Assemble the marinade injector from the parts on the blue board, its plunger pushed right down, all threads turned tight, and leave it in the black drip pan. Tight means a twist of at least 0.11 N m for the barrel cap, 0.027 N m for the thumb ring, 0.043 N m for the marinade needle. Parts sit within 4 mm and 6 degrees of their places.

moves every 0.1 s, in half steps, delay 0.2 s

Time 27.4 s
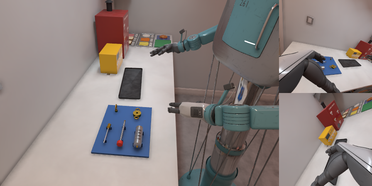C533 R527614531413527460469534589096t515488623i521606624m504606625e638559526 L546614404511551586599490493096t515512623i521394624m504394625e634573350

hold
B499502495
B495506482
B490511465
B486515450
B483519440
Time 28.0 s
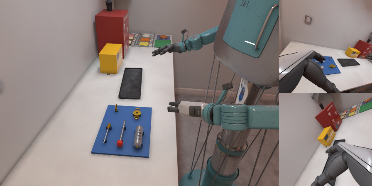C533 R531614533411527463473534590096t515488623i521606624m504606625e641559524 L547615406514551585599490490096t515512623i521394624m504394625e634573349

B482520435
B483520437
B486517445
B489514457
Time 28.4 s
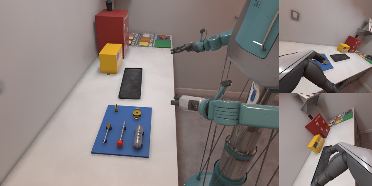C533 R564614542405527482492534594096t515488623i521606624m504606625e671559510 L553614415531551580595490469096t515512623i521394624m504394625e625573340

B493508473
B497503490
hold
hold
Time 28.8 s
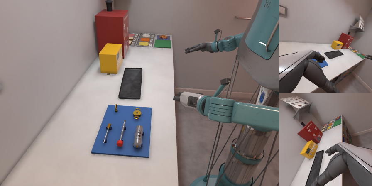C533 R578614543404527491500534594096t515488623i521606624m504606625e681559502 L555614417538551577591490461096t515512623i521394624m504394625e621573337

hold
hold
hold
hold
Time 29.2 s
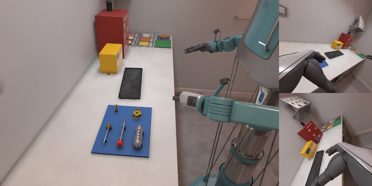C533 R577614543404527490500534594096t515488623i521606624m504606625e681559502 L555614418538551577592490461096t515512623i521394624m504394625e621573337

hold
R487496500504494501500t500503501i500497501m500497500 L499506517494506495500t500497501i500503501m500503500
R472490496509488502500t500508501i500492501m500491500 L498508536487516491500t500492501i500508501m500509500
R439480485512476505500t500512501i500489501m500488500 L492496565473530487500t500488501i500511501m500512500
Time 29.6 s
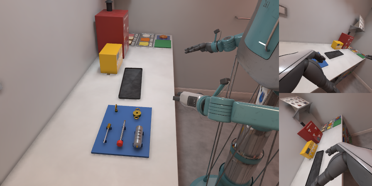C533 R577614543404527490500534594096t515488623i521606624m504606625e681559502 L555615418539551577591490461096t515512623i521394624m504394625e621573337

R408472471511462509500t500512500i500488500m500488500 L482480580457542488500t500488500i500512500m500512500
R394464461509456510500t500511500i500489500m500488500 L464452569441540497500t500489500i500511500m500511500
R396460454509454510500t500512500i500489500m500488500 L451428544431532508500i500504500m500503500
R400454444509452508500t500513500i500489500m500488500 L441412520430516523500t500497500m500501500
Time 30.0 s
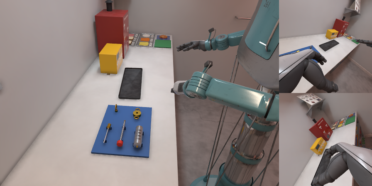C533 R563609538407524472478525594075t515502624i521591626m504592625e675563504 L554613431559562551578471445075t515498624i521409626m504408625e604572345

R404452439511452507500t500512500i500489500m500488500 L432408502434502539500t500495500i500502500m500502500
R410448435514448504500t500503500i500498500m500499500e430488581 L421410494444488550500t500485500i500510500m500506500
R412446428517446501500t501513498i500492499m500496499 L413414495455478557500t500499500i500501500m500501500
R416444423524442497500t500502500i500497500m500497500 L410424498469470564500t500504500i500499500m500501500
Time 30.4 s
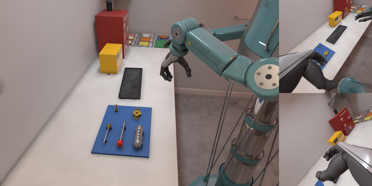C533 R540598523424523439441515579046t515516625i521578626m504577625e658565519 L537593432541591505584464460059t515488625i521415626m504413625e575557359

R422446421532438495500t500503500i500496500m500497500 L408434498481468568500
R434450428539440490500t501513497i500489498m500493499 L411450497490472572500
R447458436548444488500t500499500i500501500m500499500 L420464497495478568500
R458468450557452487500i500504500 L443480496499486552500t500501500
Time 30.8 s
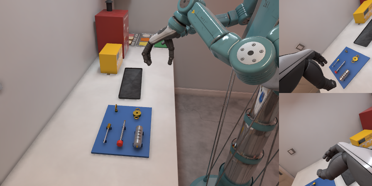C533 R526589507452537421415505553038t515521624i521573625m504575625e643558534 L518580431500600493598499482062t515491625i521414626m504414625e569551363

R464474465563460487500i500506501 L464492498500492534500
R464476477568468490500 L485500498
R461476482572474497500 L496500499501500504500
R456470478571482508500
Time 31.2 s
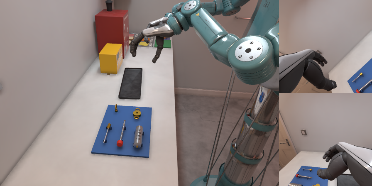C533 R518583498483573434403497523039t515520624i521574625m504574625e623549542 L506576431468594490595531491063t515492625i521414626m504414625e568551364

R450458467570486519500
R448446451562488527500
R451438440552488533500
R464450448535490527500
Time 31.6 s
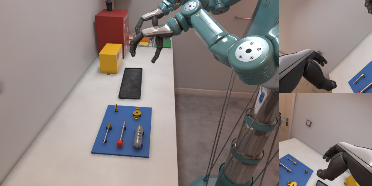C533 R508577494482596477402482505039t515520624i521574625m504574625e607547539 L506576431468594491595531491063t515492625i521414626m504414625e569551364

R477466465520494519500
R491486484
R499496496
R500500500
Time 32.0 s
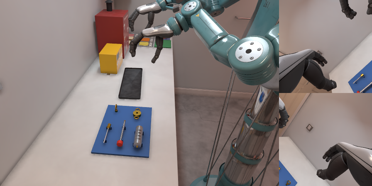C533 R501567485466594497406466493039t515520624i521574625m504574625e597549531 L506576431468594491595531491063t515492625i521414626m504414625e569551364

hold
L500502500
R500504500e501508498 L500504500
R500512500e502520493 L500512500e507520504
R500520500e502528493 L500518500e513534509
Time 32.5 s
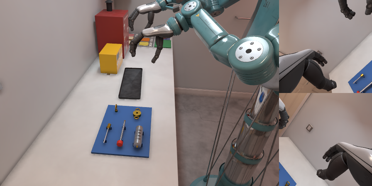C533 R501567485466594497406466493039t515520624i521574625m504574625e597549531 L506576431468594491595531491063t515492625i521414626m504414625e569551364

R500526500e503534495 L500526500e514544511
R500534500e503542495 L500534500e513548509
R500542500e503548495 L500542500e513554509
R500548500e503550495 L500546500e513556509
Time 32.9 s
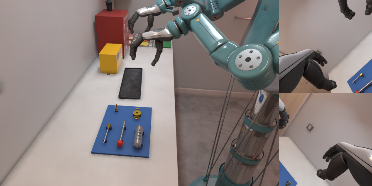C533 R501571485466594497406466493039t515520624i521574625m504574625e597554529 L506580431468594491595531491063t515492625i521414626m504414625e571558365

R500552500e505552494 L500552500e515558508
R500550500e505550494 L500550500e512556507
R500544500e501548496 L500544500e508552506
R500540500e499546498 L500540500e506550507
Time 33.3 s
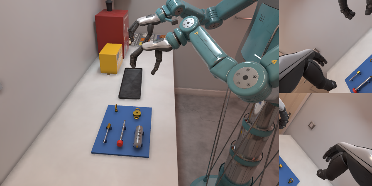C533 R501581485466594497406466493039t515520624i521574625m504574625e598565528 L506590431468594491595531491063t515492625i521414626m504414625e574570367

R500540500e499546498 L500540500e506550507
R500542500e499546498 L500542500e506550505
R500544500e499548498 L500544500e506550505
R500544500e501548496 L500544500e506550505
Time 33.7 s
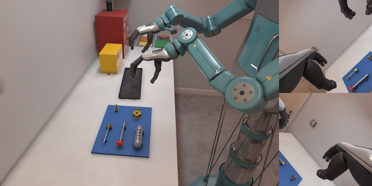C533 R501592485466594497406466493039t515520624i521574625m504574625e598578527 L506601431468594491595531491063t515492625i521414626m504414625e576583369

R500542500e499546498 L500542500e506548505
R500542500e499546498 L500544500e506548505
R500542500e499546498 L500544500e506548505
R500542500e499544498 L500540500e504548505
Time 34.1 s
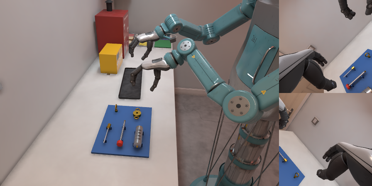C533 R501600485466594497406466493039t515520624i521574625m504574625e598585527 L506609431468594491595531491063t515492625i521414626m504414625e577591369

R500540500e498544499 L500538500e504546505
R500540500e498544499 L500540500e504546505
R500540500e498544499 L501540502e504546505
R500542500e499546498 L500542500e504548507
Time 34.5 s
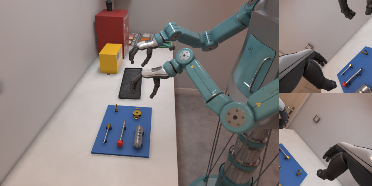C533 R501609485466594497406466493039t515520624i521574625m504574625e598595527 L506618431468594491595531491063t515492625i521414626m504414625e578602370

R500542500e498546499 L500542500e504548505
R500544500e498546499 L500544500e504550505
R498540501e498546499 L500542500e504550505
R500542500e498546499 L500542500e504550505
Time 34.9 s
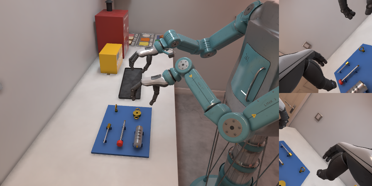C533 R501618485466594497406466493039t515520624i521574625m504574625e598605526 L506627431468594491595531491063t515492625i521414626m504414625e578612371

R500542500e498546499 L500542500e504548507
R500542500e498546499 L500542500e504548507
R500540500e498546499 L500540500e504548507
R500540500e498546501 L500540500e502548506
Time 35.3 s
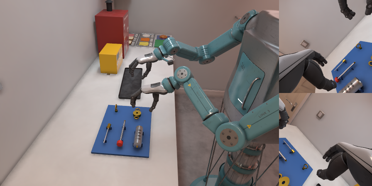C533 R500627485466594497406466493039t515520624i521574625m504574625e597615526 L506636431468594491595531491063t515492625i521414626m504414625e579623373

R500542500e496546499 L500540500e502548508
R500544500e498548499 L500544500e505550509
R500542500e498548499 L500544500e507552508
R500542500e498548499 L500542500e507552508
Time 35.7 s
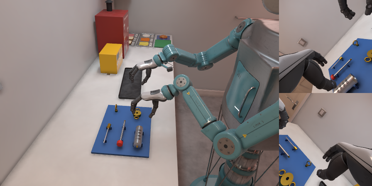C533 R500637485466594497406466493039t515520624i521574625m504574625e597627526 L506646431468594491595531491063t515492625i521414626m504414625e580636374

R500540500e498548499 L500540500e507550510
R500536500e496546499 L500536500e505548511
R500530500e494544500 L500530500e504548513
R500522500e493536498 L500522500e506540513
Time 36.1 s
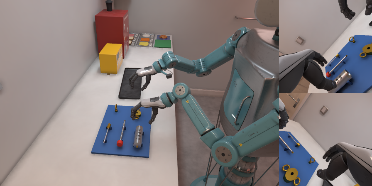C533 R500645485466594497406466493039t515520624i521574625m504574625e597635526 L506654431468594491595531491063t515492625i521414626m504414625e582644376

R500514500e497524497 L500514500e508526512
Re499510496 Le509510510
hold
hold
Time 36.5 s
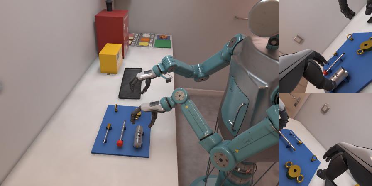C533 R500650485466594497406466493039t515520624i521574625m504574625e595643526 L506659431468594491595531491063t515492625i521414626m504414625e583652378

R500502500
hold
hold
Le480494483
L500500500e454484459
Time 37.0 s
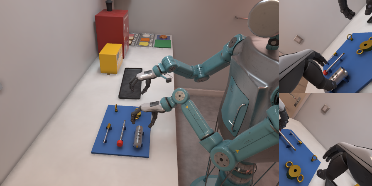C533 R501650485466594497406466493039t515520624i521574625m504574625e595643525 L506659431468594491595531491063t515492625i521414626m504414625e583652379

Le439472449
L500500500500500500500e438466452
Le439460456
Le442454461
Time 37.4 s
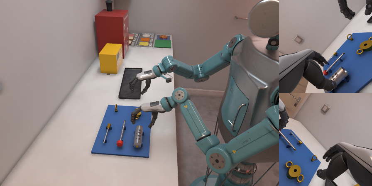C533 R500650485466594497406466493039t515520624i521574625m504574625e595643525 L506659431467594491594532491063t515492625i521414626m504414625e572647370

Le453458470
L499502498
L500502500
hold
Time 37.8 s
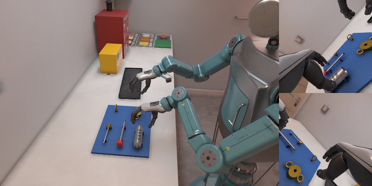C533 R500650485466594497406466493039t515520624i521574625m504574625e595643525 L506659431467594491594532491063t515492625i521414626m504414625e563640364

hold
L500502500
L498510499t500496500i500504500m500505500
L495522497
L490538495500502500500t500496500i500504500m500505500
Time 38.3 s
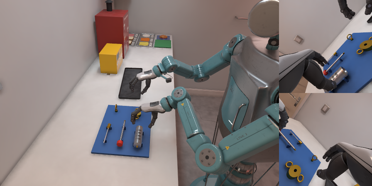C533 R501650485466594497406466493039t515520624i521574625m504574625e595643525 L506659431468594491594532491063t515492625i521414626m504414625e563640364

L485550492t500496500i500504500m500505500e506508486
L485552492t500496500i500505500m500505500e507506488
L488546495t500496500i500505500m500505500
L493532498t500496500i500505500m500505500
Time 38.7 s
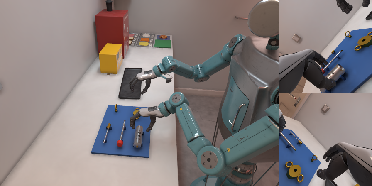C533 R501650485466594497406466493039t515520624i521574625m504574625e595643525 L504668429468594491594532490051t515487625i521420626m504421625e565642362

L495518497t500496500i500506500m500505500
L496506499t500496500i500506500m500505500
Lt500495500i500506500m500505500
L500500500t500495500i500506500m500505500
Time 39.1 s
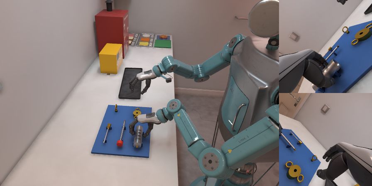C533 R501650485466594497406466493039t515520624i521574625m504574625e595643525 L502674429468594491594532490042t515483625i521426626m504427625e566642362

Lt500495500i500506500m500505500
Lt500499500i500502500m500501500
Lt500491498i500506498m500502499
Lt501482496i500511497m500505498
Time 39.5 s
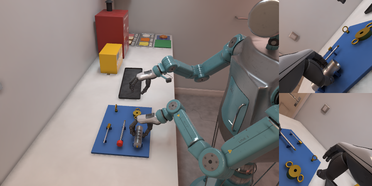C533 R501650485466594497406466493039t515520624i521574625m504574625e595643525 L502674429468594491594532490032t515479625i521432626m504432626e566642361

Lt502476493i499515495m500507497
hold
Lt502476493i499516495m500509497
hold
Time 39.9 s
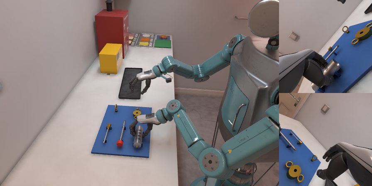C533 R501650485466594497406466493039t515520624i521574625m504574625e595643525 L502674429468594491594532490030t515478624i521433626m504432625e566642361

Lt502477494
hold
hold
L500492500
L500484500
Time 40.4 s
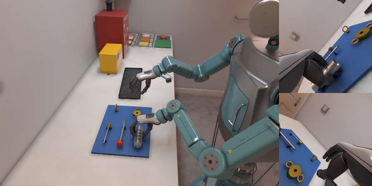C533 R501650485466594497406466493039t515520624i521574625m504574625e595643525 L502674429468594491594532490029t516478624i521434625m504433625e566642361

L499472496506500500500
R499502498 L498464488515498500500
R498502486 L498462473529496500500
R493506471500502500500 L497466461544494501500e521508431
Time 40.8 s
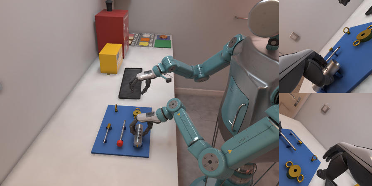C533 R500650485466594497406466493039t515520624i521574625m504574625e595643525 L502670428468594494594532491029t516478624i521434625m504433625e566642359

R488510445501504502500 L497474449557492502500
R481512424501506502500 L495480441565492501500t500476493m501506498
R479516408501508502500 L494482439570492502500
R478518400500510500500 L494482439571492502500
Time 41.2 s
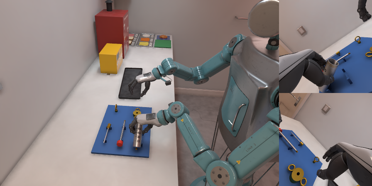C533 R499651479465594498406465494039t515520624i521574625m504574625e593645520 L501664422467592520594533505028t516478624i521434625m504436624e570644348

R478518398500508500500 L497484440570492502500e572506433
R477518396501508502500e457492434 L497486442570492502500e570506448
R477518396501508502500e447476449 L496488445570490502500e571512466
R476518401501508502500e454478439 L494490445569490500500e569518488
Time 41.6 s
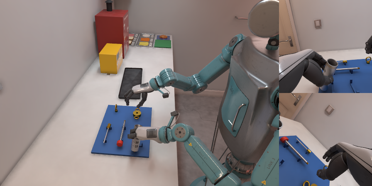C533 R494655459465594500406465500039t515520624i521574625m504574625e585649502 L500659411464570561593526526028t514477624i521434625m505434625e585646331

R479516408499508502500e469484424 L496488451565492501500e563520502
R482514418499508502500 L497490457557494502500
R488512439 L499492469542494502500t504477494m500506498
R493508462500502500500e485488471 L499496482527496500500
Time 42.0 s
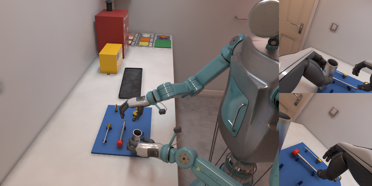C533 R489659437464593503407464506039t515520624i521574625m504574625e576645488 L499655400458532585591509541028t514477624i521434625m505434625e599649327

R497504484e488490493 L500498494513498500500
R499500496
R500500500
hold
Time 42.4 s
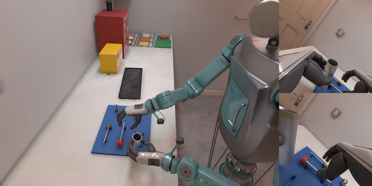C533 R487660428464593504407463508039t515520624i521574625m504574625e573642480 L499653395456513589590500545028t514477624i521434625m504434625e605652329

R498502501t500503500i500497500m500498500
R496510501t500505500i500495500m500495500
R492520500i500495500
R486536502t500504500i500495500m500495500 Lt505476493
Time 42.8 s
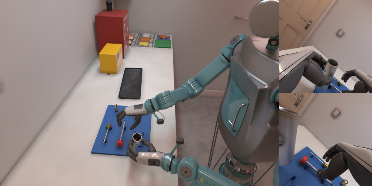C533 R487661428464593503407463508035t515522624i521572625m504572625e573642480 L499653395456513589589500545028t514477624i521434625m504434625e605652329

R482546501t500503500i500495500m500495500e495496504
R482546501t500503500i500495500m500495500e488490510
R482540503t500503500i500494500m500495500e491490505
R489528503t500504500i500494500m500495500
